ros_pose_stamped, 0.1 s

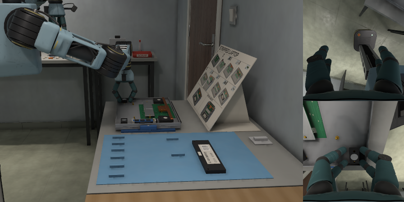R 478 50 34, 0 0 -100, -92 38 0, 29, tips 19 -23 131, 19 22 131, -19 23 131, -19 -23 131. L 239 224 306, 0 0 -100, 0 -100 0, 112, tips 19 66 131, 19 -66 131, -19 -66 131, -19 66 131. Base. Camera -30 -1238 427, 43 86 -28, 90 -44 0
right_pose: {position: {x: 0.4785, y: 0.0500, z: 0.0343}, orientation: {x: -0.556, y: 0.831, z: -0.001, w: 0.001}}
right_gripper: {position: 0.0292}
right_thumb: {thumb_x: 0.0186, thumb_y: -0.0233, thumb_z: 0.1312}
right_index: {index_x: 0.0186, index_y: 0.0220, index_z: 0.1311}
right_middle: {middle_x: -0.0186, middle_y: 0.0226, middle_z: 0.1309}
right_ring: {ring_x: -0.0186, ring_y: -0.0227, ring_z: 0.1313}
left_pose: {position: {x: 0.2392, y: 0.2236, z: 0.3064}, orientation: {x: 1.000, y: 0.000, z: -0.001, w: 0.000}}
left_gripper: {position: 0.1117}
left_thumb: {thumb_x: 0.0185, thumb_y: 0.0661, thumb_z: 0.1310}
left_index: {index_x: 0.0186, index_y: -0.0661, index_z: 0.1311}
left_middle: {middle_x: -0.0186, middle_y: -0.0661, middle_z: 0.1311}
left_ring: {ring_x: -0.0186, ring_y: 0.0661, ring_z: 0.1310}
base: {forward: 0.0000, left: 0.0000, turn_left: 0.000}

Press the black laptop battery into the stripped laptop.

right_pose: {position: {x: 0.4778, y: 0.0492, z: 0.0376}, orientation: {x: -0.556, y: 0.831, z: -0.001, w: 0.001}}
right_gripper: {position: 0.0337}
right_thumb: {thumb_x: 0.0186, thumb_y: -0.0239, thumb_z: 0.1311}
right_index: {index_x: 0.0186, index_y: 0.0261, index_z: 0.1311}
right_middle: {middle_x: -0.0186, middle_y: 0.0267, middle_z: 0.1309}
right_ring: {ring_x: -0.0186, ring_y: -0.0236, ring_z: 0.1312}
left_pose: {position: {x: 0.2388, y: 0.2238, z: 0.3064}, orientation: {x: 1.000, y: 0.000, z: -0.001, w: 0.000}}
